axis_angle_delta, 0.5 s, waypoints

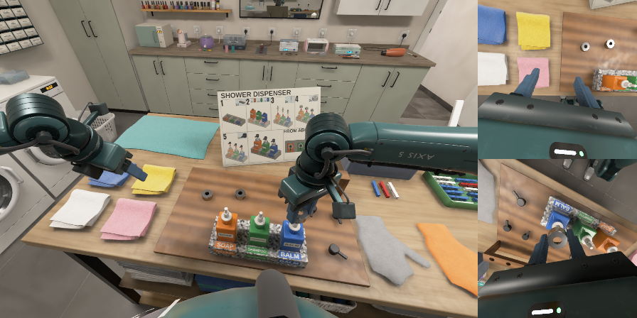R 383 -86 193, 1 -1 -100, -60 80 -1, 36. L 407 325 238, 40 -7 -91, -17 -98 0, 68. Base. Camera 112 12 580, 74 11 -66, 14 -99 0

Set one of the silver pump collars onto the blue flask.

right position: 0.2 0.1 -3.5; rotation: 0.60 0.80 -0.01 0.7; gripper: 0.0
